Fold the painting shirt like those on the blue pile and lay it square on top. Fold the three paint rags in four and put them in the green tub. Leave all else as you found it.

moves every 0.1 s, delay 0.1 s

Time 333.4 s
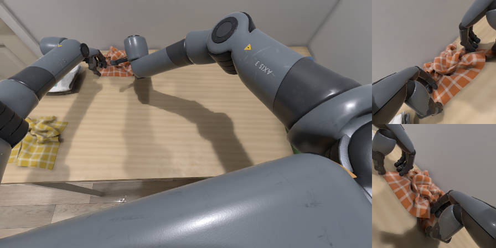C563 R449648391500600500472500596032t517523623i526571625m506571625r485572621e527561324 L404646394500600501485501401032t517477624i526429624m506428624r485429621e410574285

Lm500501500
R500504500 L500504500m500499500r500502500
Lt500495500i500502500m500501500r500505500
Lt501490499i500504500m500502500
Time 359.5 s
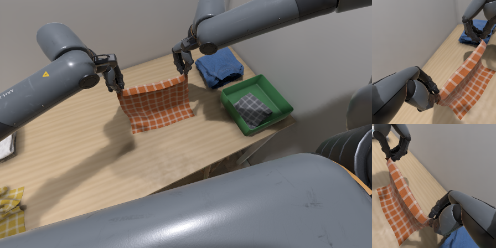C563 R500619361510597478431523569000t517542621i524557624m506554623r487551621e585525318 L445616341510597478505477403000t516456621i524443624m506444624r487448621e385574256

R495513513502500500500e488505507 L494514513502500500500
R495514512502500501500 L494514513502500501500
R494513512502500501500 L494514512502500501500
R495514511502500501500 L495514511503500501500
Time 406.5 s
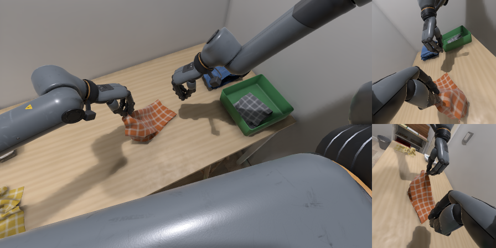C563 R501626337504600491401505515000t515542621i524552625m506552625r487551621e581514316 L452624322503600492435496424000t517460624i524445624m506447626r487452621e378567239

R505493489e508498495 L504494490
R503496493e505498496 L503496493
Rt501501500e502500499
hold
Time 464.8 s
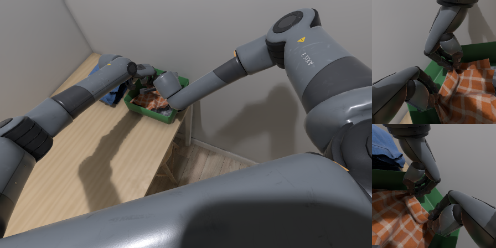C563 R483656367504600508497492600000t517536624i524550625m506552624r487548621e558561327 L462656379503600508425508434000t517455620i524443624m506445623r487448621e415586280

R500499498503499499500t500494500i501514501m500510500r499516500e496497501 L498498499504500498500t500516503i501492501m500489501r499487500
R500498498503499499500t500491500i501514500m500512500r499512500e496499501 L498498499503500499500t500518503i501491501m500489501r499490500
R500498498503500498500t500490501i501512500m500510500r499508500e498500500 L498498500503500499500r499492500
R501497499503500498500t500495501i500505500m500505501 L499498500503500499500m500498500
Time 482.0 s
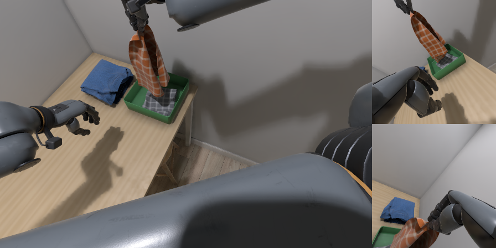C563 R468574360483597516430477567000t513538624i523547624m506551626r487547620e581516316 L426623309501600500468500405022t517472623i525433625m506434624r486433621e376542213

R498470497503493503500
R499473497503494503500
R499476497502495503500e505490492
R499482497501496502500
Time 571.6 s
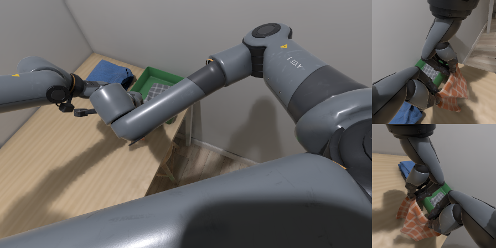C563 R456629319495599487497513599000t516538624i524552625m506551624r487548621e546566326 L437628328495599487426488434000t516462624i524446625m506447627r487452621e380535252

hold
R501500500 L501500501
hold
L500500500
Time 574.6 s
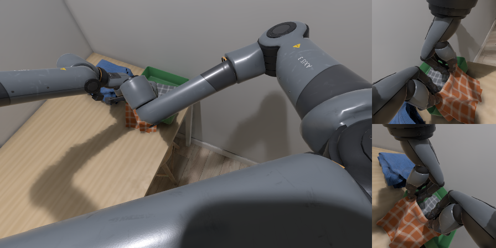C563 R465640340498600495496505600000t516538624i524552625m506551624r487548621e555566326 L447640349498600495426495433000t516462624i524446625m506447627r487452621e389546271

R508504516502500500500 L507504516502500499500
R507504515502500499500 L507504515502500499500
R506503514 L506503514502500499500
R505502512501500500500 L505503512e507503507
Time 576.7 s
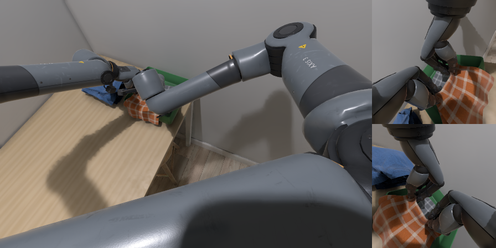C563 R470644353499600499496501600000t516538624i524552625m506551624r487548621e559566326 L452643362500600499425499433000t516462624i524446625m506447627r487452621e396552279

R505502510496500502500 L504502510497500502500
R506503511495500502500 L505503512496500502500
R507503512496500502500 L505502513495500502500
R507503513496500502500e506495501 L505503513495500502500
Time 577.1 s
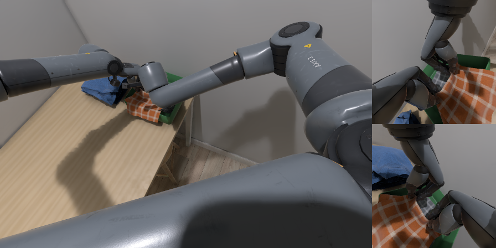C563 R472645356497600493496506600000t516538624i524552625m506551624r487548621e561566326 L454644366498600493425494434000t516462624i524446625m506447627r487452621e400554282

R507504512495500501500 L505504512496500502500
R506504512496500501500 L505504512497500502500
R506504512497500501500 L505504512497499502500
R507506512497500501500 L505506512497499502500
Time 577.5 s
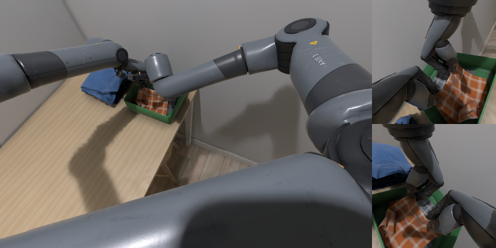C563 R475646362495599487496513599000t516538624i524552625m506551624r487548621e563564326 L456646371495599487426487434000t516462624i524446625m506447627r487452621e409558289

R507507511 L505507511
R506508510501500500500 L504508510502500500500
R505508509504500499500 L503508509504501499500
R503509506505500498500 L502509507505500498500
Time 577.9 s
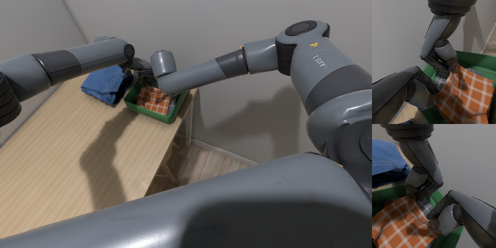C563 R477649366494599487496513599000t516538624i524552625m506551624r487548621e564565326 L458649375495599487426487434000t516462624i524446625m506447627r487452621e414561291

R502510503505500497500 L501509504506500498500
R501510501505500497500 L500509502506500498500e497504498
R500509500505499498500 L499509501505500498500
R500508499505499498500 L499508500505500498500
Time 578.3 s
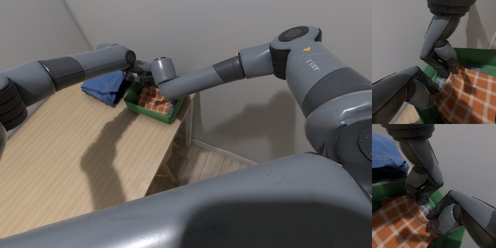C563 R477653368498600494497506600000t516538624i524552625m506551624r487548621e562568325 L459653377498600494426494433000t516462624i524446625m506447627r487452621e415564290

R501507499505500498500 L499507499504500498500
R501506499 L500505499503500499500
R501505499502500499500 L500503500503500499500
L500502500
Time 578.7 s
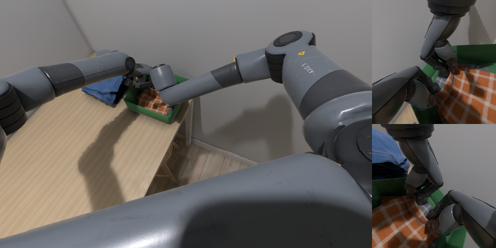C563 R478656368500600499496501600000t516538624i524552625m506551624r487548621e561570325 L459655377500600500426500433000t516462624i524446625m506447627r487452621e413566289

hold
hold
hold
R501501500502500499500 L500500501501500500500t504471487
R501501501504500498500t503520492i499490495m500498498r500504500 L500500501503500499500t503480491i499510495m500508494r500496501
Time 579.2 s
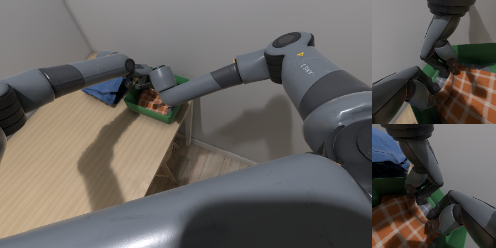C563 R478656368500600500496500600000t516538624i524552625m506551624r487548621e560570325 L459656377500600500426500433000t516462624i524446625m506447627r487452621e413566289

R501501501504500498500t501504497i501506500m500507500r499512500 L500501501504500498500t502496497i500498499m500494499r499490501
R501501501505500498500t501492500i501507499m500511500r499516500 L499501501505500498500t501509499i501491499m500492497r499485501
R500501501505500498500t501489500i501512499m500512500 L499501502505500498500t501511500i501490500m500491498r499490500
R500501501505500498500t500487501i501511499r499508500e494499501 L500502501505500498500t500512501i501490500m500491498r499493499
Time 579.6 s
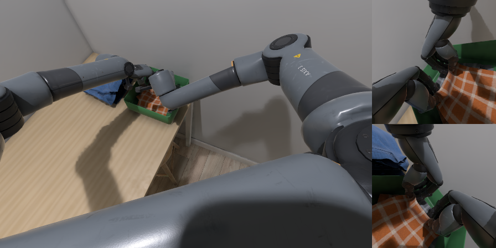C563 R478657369503600507497493600006t517536623i524557624m506559624r486560621e560571325 L459656378503600507426506433006t517464623i525441624m506441625r486441622e412567288

R500501501505500498500t500494501i501507501m500504501 L501502501504500498500t500506501i500496501m500495500r500495499
R500501502504500498500t500499501i500502501 L501501501503500498500t500501500i500499500
Rt500501500 L501500501502500499500i500501500r500498500
Ri500499500
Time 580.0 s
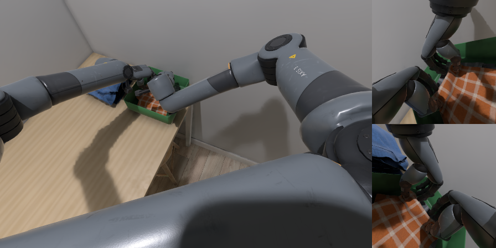C563 R478657370506599513496487599021t517528624i525566625m506566625r486566621e557572325 L460657379505599512426512434021t517472623i525435625m506435624r486435621e410569286

R501499500
Ri500499500
hold
R500496500501500500500 L501496501501500500500
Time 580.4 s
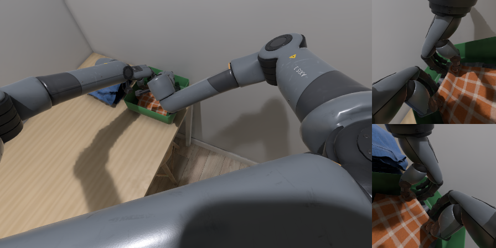C563 R479657370506599513496487599020t517528623i525565625m506566625r486566621e557571325 L460657379505599512426512434020t517471623i525435625m506435624r486435621e410569286

R501492500 L501492501
R503486500501500499500 L501487501501500499500
R505482499501500499500 L501484501502501499500
R505480498501500500500 L501481501e494485500
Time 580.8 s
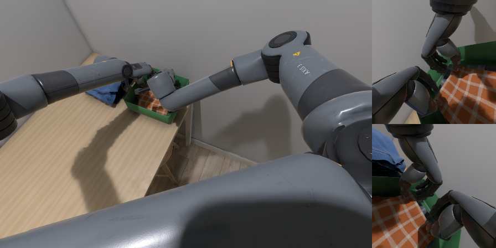C563 R480653370506599514496486599020t517528623i525565625m506566625r486566621e559570325 L460653380506599514426514434020t517471623i525435625m506435624r486435621e409567286

R505479496501500500500 L500479500501500500500
R506479494 L499478497
R508479491499500500500 L498480494499500500500
R507480489498500500500e513486501 L497480493
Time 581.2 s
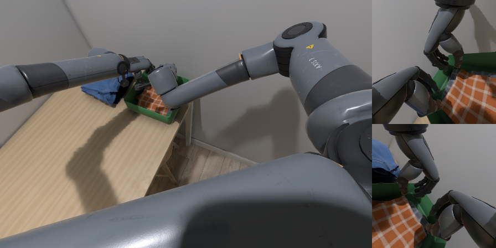C563 R483643368506599515496485599020t517528623i525565625m506566625r486566621e565564326 L460643379506599515426515435020t517471623i525435625m506435624r486435621e404559285

R506481488498500501500e511486501 L495481491498500501500
R504483487498500501500 L493482489498500501500
R502485487498500500500 L493484489498500501500
R500486486498500500500 L493485488498500501500
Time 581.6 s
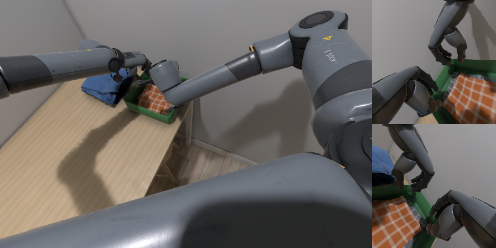C563 R484636363505599513496487599020t517528623i525565625m506565625r486566621e569560326 L457636375505599513426512434020t517471623i525435625m506435624r486435621e401553283

R499487484497500501500 L492486487497500500500
R497487483 L490487486497500500500
R496488482498501501500 L490488484497500501500
R495490481497501501500 L489490484
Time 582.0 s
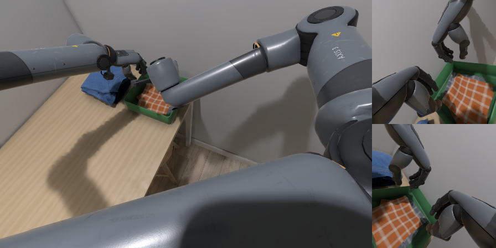C563 R484630355504599509496491600020t517528623i525565625m506565625r486566621e571558326 L453630368504600509426509434020t517471623i525435625m506435624r486435621e394547278

R495492482 L489492485498500501500e491488490
R494494485499500500500 L491494488
R496496489499500500500 L494495492
R499498495499500500500 L497499495499500500500
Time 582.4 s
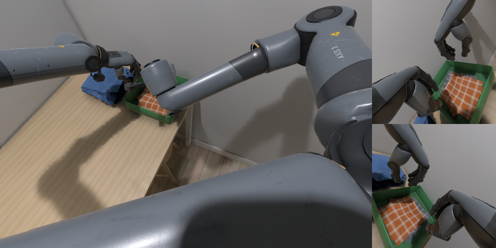C563 R482627349503600507497493600020t517528623i525565625m506565625r486566621e570558326 L449627363503600508426507433020t517471623i525435625m506435624r486435621e391543274

hold
hold
hold
R499500500 B500500502
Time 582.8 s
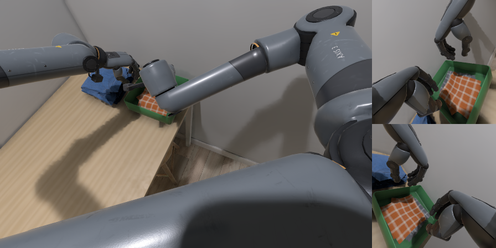C563 R482627348503600507497493600020t517528623i525565625m506565625r486566621e570558326 L449627363503600507426507433020t517471623i525435625m506435624r486435621e391543273

B500500510
B500500523
R499500499 L498499499 B500500537
R498500499 L497500499 B500500548
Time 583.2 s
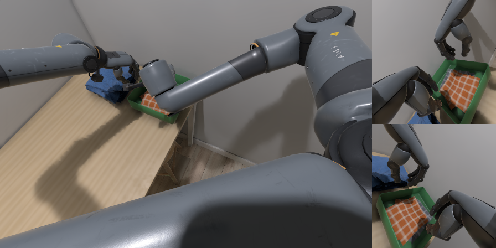C564 R481627348503600507497493600020t517528623i525565625m506565625r486566621e569558326 L449627363503600507426507433020t517471623i525435625m506435624r486435621e390543273

R498500499500499500500 L497500499500500500500 B500500558
B500500565
R499500499 B500500571
B500500575
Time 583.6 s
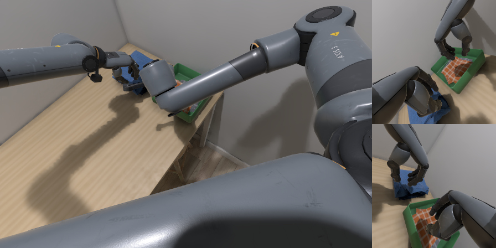C563 R481627348503600507496494600020t517528623i525565625m506565625r486566621e570558326 L448627363503600507426506433020t517471623i525435625m506435624r486435621e391543273

B500500578
L499500499 B500500579
B500500578
B500500575
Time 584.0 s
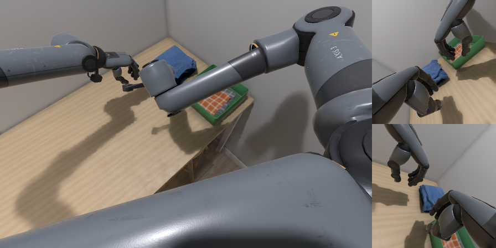C563 R481627348503600507496494600020t517528623i525565625m506565625r486566621e573558324 L448627362503600507426507433020t517471623i525435625m506435624r486435621e392543276

B500500569
R501499500 L501499500 B500500561
B500500552
B500500542
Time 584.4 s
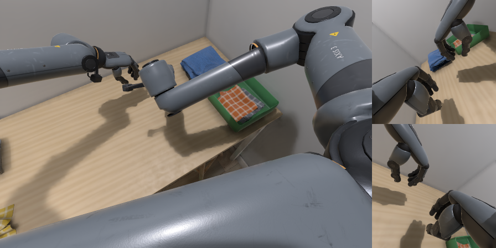C563 R481627348503600507496493600020t517528623i525565625m506565625r486566621e572558325 L448627363503600507426507433020t517471623i525435625m506435624r486435621e392543275

R502500500 L502500500 B500500531
B500500518
L502500501 B500500507
R502500501e499496501
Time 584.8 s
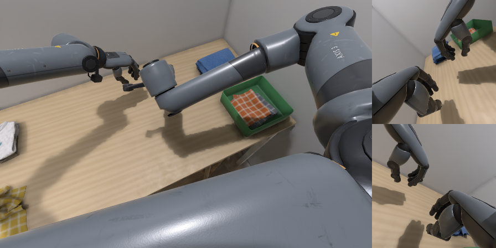C563 R481627348503600507496493600020t517528623i525565625m506565625r486566621e570558326 L449627363503600507426507433020t517471623i525435625m506435624r486435621e391543273

hold
hold
L500499500
hold
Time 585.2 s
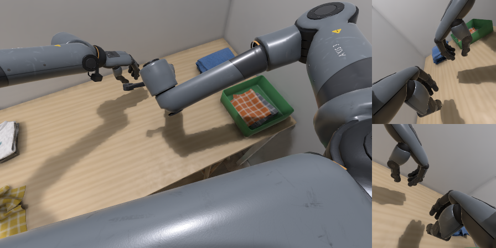C563 R481627348503600507496493600020t517528623i525565625m506565625r486566621e570557326 L449627363503600507426507433020t517471623i525435625m506435624r486435621e391543273

hold
Ri500501500 L500500500t500501500i500499500m500499500r500499500
Rt500494500i501506500m500506500r499506500 L495500497500498500500t500505500i500495500m500495500r500495500
Rt500488500i501512500m500511500r499510500 L490500493500495500500
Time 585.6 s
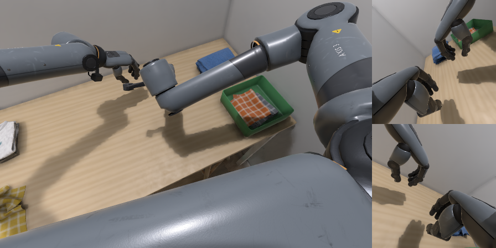C563 R481627348503600507496493600021t517528623i525565625m506566625r486566621e570557326 L449627363503600507426507433021t517472623i525434625m506434624r486434621e391543273

Rt500484500i502516500m500516500r499514500 L484500489499493500500
Rt500487500r499511500 L480500486499491500500
R502499500500499500500r499508500 L476499483499489500500
R504499500500497500500t500497500 L474499480499488500500
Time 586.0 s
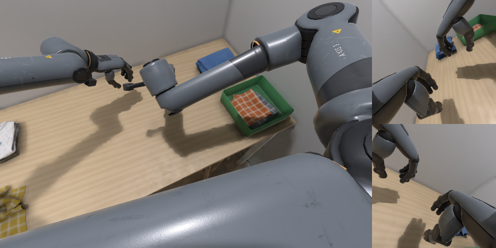C563 R482626348503600507495493600053t517512624i527582625m506582625r484581621e570557326 L440626357502600506436506423030t517476623i526430625m506430624r485430621e386540266

R506499500500496500500 L470501476499486500500
R508498500499495500500 L468501474499484499500
R511498501499493500500 L467501472499483499500
R512498501499492500500 L467501470498483500500
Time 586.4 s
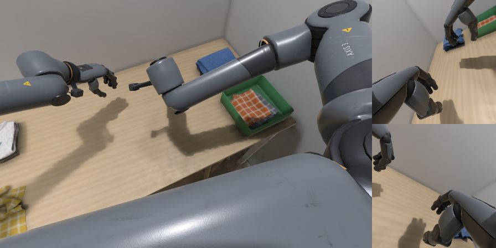C563 R485626349502600506487494599055t517511623i527582625m506582625r484583621e576555325 L426627346501600505455505411030t517476623i526430625m506430624r485430621e378541250

R513498501499492500500 L467501469498483500500
R513497501499492500500 L468501469498482500500
R514498501499492500500 L469501468498482500500
R514498501499492500500 L469501468499482500500
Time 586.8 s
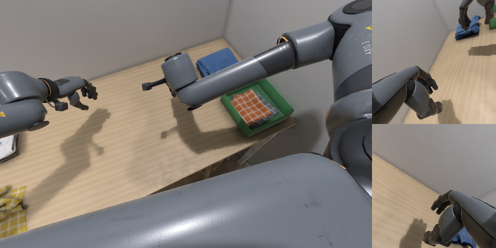C563 R490625349502600505477495597055t517511623i527582625m506582625r484583621e582553323 L414627334500600503477503403030t517476623i526430625m506430624r485430621e375541237

R514498501499491500500 L470502467499482500500
R513497501499491500500 L472502467498482500500
R513497501499492500500 L473501467498483500500
R514497501499492500500 L473501466498483500500
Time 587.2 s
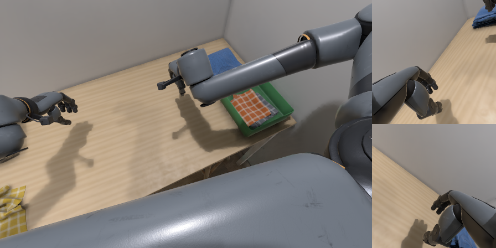C563 R496624350501600504463497593055t517511623i527582625m506582625r484583621e592548317 L400627318500600501507501400030t517476623i526430625m506430624r485430621e376535219

R514498501499492500500e515487490 L474503465499483500500
R514498501499491500500e514487489 L475503464500483500500
R513497502499491500500 L475504462500484500500
R513498501499492500500 L476505459499484499500
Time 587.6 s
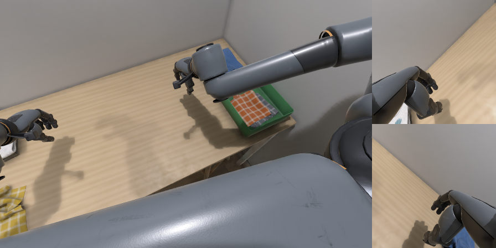C563 R501623350501600503452498588055t517511623i527582625m506582625r484583621e597544314 L390628305499600501529501404030t517476623i526430625m506430624r485430621e378530211

R513497501499492500500 L478506458499484499500
R514497501499492500500 L479507457500484500500
R514497502499492500500 L480508456500484500500e513488480
R513498501499492500500 L481509455499484500500
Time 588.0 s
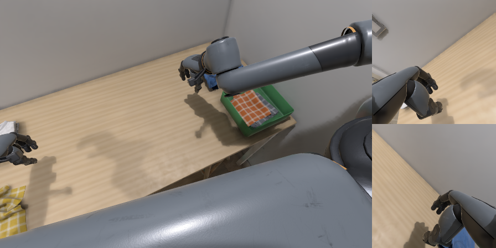C563 R507622351500600502441499581055t517511623i527582625m506582625r484583621e604540307 L379631284500600500553500415030t517476623i526430625m506430624r485430621e385521199

R513498501499492500500 L482510456499483500500
R512497501499492500500 L483512455500483500500
R511497501499493500500 L484512456500484500500
R509498501499494500500 L485512456499484500500
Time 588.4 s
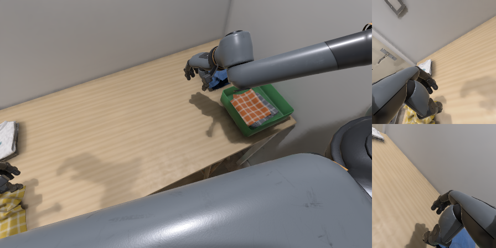C563 R512621351500600501433499574055t517511623i527582625m506582625r484583621e607537304 L373635267500600501570501429030t517476623i526430625m506430624r485430621e389518195

R507499501499495500500 L487513458499484500500
R505499501500497500500 L488514459500484500500
L491516462500485500500
L492517465500487500500
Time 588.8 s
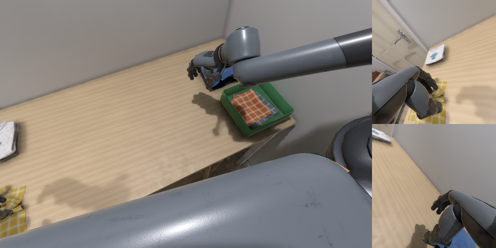C563 R515620351500600500428500570055t517511623i527582625m506582625r484583621e609535301 L367642247500600501587501450030t517476623i526430625m506430624r485430621e391517191

R500500500 L495520469500488500500
L496522472499489501500
L497521476499491501500e486510515
L497518480500492501500e487509516
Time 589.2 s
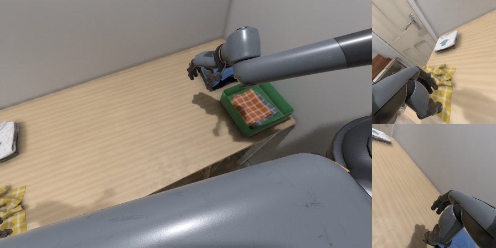C563 R515620351500600500428500570055t517511623i527582625m506582625r484583621e609535301 L365651235499600500593501464030t517476623i526430625m506430624r485430621e387521195

L499514485500494500500e490509513
L500510489500496500500
L500505494
L500502497499499500500
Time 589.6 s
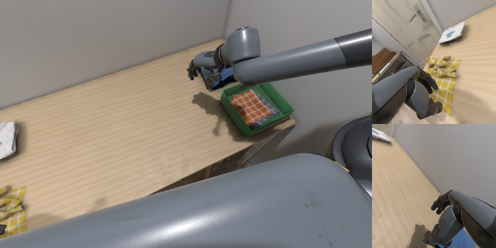C563 R515621351500600500428500570055t517511623i527582625m506582625r484583621e609535301 L365656230499600501596501471030t517476623i526430625m506430624r485430621e384524199

hold
hold
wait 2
L499500500
hold
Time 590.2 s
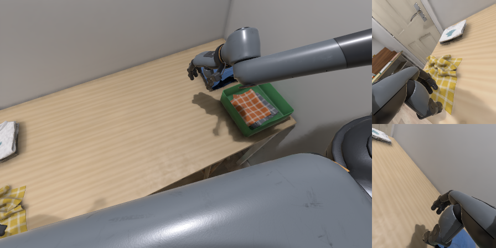C563 R515621351500600500428500570055t517511623i527582625m506582625r484583621e609535301 L364656230499600500596501471030t517476623i526430625m506430624r485430621e384524199

hold
hold
L500504501
L500509501
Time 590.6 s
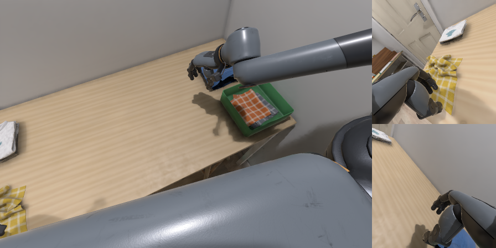C563 R515621351500600500428500570055t517511623i527582625m506582625r484583621e609535301 L364656230499600500596501471030t517476623i526430625m506430624r485430621e384524199

L500511501
R499500500 L500511501
L500510501
L500508501
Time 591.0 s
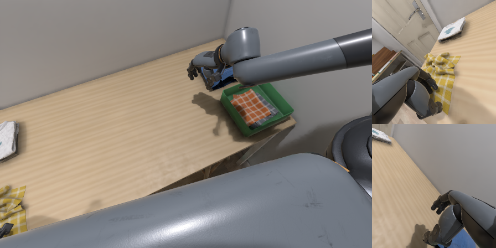C563 R515620351500600500428500570055t517511623i527582625m506582625r484583621e609536301 L364661231499600500596501471030t517476623i526430625m506430624r485430621e381529202

L500504501
hold
hold
L500500500
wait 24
Lt500496500i500505500m500505500r500505500
hold
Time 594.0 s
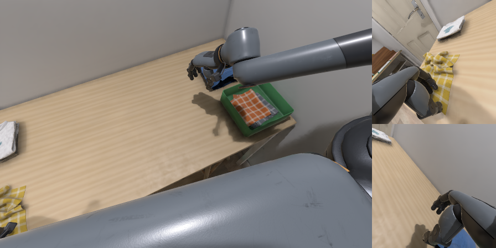C563 R514621351500600500428500570055t517511623i527582625m506582625r484583621e608536301 L364662231499600500596501471030t517476623i526430625m506430624r485430621e380530203

Li500505500m500505500r500505500
Lt500497500i500505500m500505500r500505500
Lt500497500i500505500m500505500r500505500
Li500505500m500505500r500505500
